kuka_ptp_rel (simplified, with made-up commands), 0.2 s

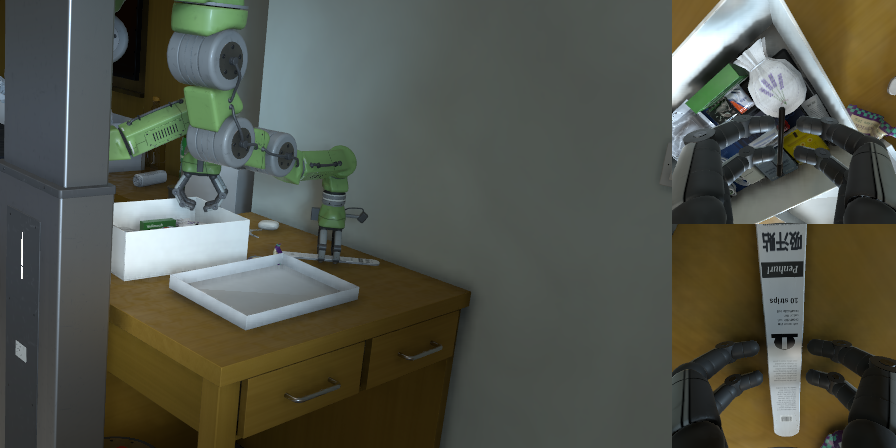R joints -13 20 44 22 147 104 -66, 593 -76 -2, 0 0 -100, -69 -73 0, 47, tips 18 -32 131, 18 31 131, -18 31 131, -18 -31 130. L joints -20 -54 76 93 66 -155 -136, 320 112 111, 0 0 -100, 74 -67 0, 20, tips 18 19 131, 18 -17 130, -18 -17 131, -18 19 131. Torso joints 668. Base. Camera -852 -1431 603, 71 66 -25, 70 -71 11

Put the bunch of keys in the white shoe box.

R: PTP_REL {A1 0.00, A2 0.21, A3 -0.20, A4 -0.10, A5 0.03, A6 -0.07, A7 0.03}
R: GRIP(46.6)
L: PTP_REL {A1 4.45, A2 5.18, A3 5.61, A4 -10.32, A5 1.21, A6 -1.22, A7 4.36}
L: GRIP(31.9)
L: SET_thumb({thumb_x 0.0, thumb_y -0.1, thumb_z -1.0})
L: SET_ring({ring_x 0.0, ring_y -0.3, ring_z -1.1})
